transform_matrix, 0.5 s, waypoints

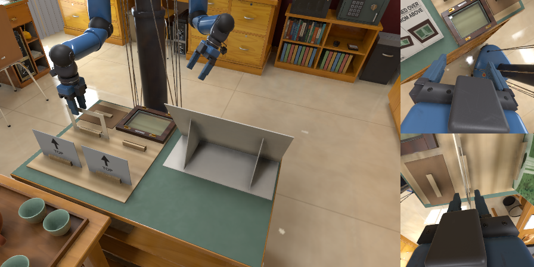R 443 -382 130, 0 0 -100, 79 -61 0, 34. L 416 108 222, 11 -55 -83, -98 -20 0, 94. Base. Camera 1388 -208 772, -70 26 -66, 30 95 5
right matrix: 0.611 0.792 0.001 0.443 0.792 -0.611 0.001 -0.382 0.001 0.001 -1.000 0.130; gripper: 0.034
left matrix: 0.169 -0.980 0.109 0.416 -0.813 -0.201 -0.547 0.108 0.558 0.004 -0.830 0.222; gripper: 0.094
base: 0.000 0.000 0.000

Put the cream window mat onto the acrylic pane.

right matrix: 0.611 0.792 0.003 0.443 0.792 -0.611 0.000 -0.381 0.002 0.002 -1.000 0.127; gripper: 0.000
left matrix: 0.169 -0.980 0.109 0.415 -0.812 -0.201 -0.547 0.108 0.558 0.004 -0.830 0.222
